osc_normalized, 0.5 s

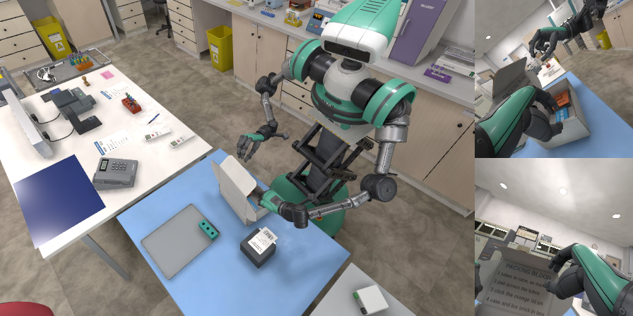R 515 -67 228, 81 35 -46, 53 -13 84, 23, tips 15 28 125, 24 65 125, 6 65 125, -10 41 66, -22 39 59. L 522 110 107, -2 -39 -92, -12 92 -38, 22, tips 15 -28 124, 24 -65 126, 6 -65 125, -10 -40 66, -21 -40 59. Base. Camera 949 535 1070, -36 -55 -75, -82 57 -2

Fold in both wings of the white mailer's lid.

[0.105, -0.257, -0.067, 0.256, 0.396, 0.064, 0.54, 0.000, 0.000, 0.000, 0.000, 0.000, 0.000, 0.000, 0.000, 0.000, 0.000, 0.000, 0.000, 0.000, 0.000, 0.000, 0.052, 0.115, 0.178, -0.207, 0.315, 0.552, 0.54, 0.000, 0.000, 0.000, 0.000, 0.000, 0.000, 0.000, 0.000, 0.000, 0.000, 0.000, 0.000, 0.000, 0.000, 0.000, 0.000, 0.000, 0.000]
